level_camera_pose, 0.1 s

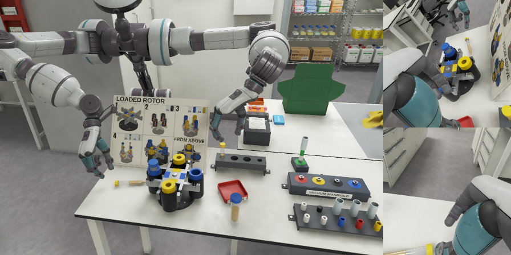R -341 620 779, 37 91 -16, -37 -1 -93, 18, tips 22 31 153, 23 85 155, 9 54 93. L 116 473 787, 1 100 -1, 94 -1 33, 50, tips 22 -23 153, 30 -93 154, 5 -93 155. Base. Camera 698, -1 50 87, 100 3 0
R415655445537591484463499407018t500500500i500500500m500500500 L529618447501600499594499533050t500500500i500500500m500500500 B500500500

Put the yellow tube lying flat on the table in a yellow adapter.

R414658444544589494486500401018m500500501 L529618447501600499594499533051t500501500
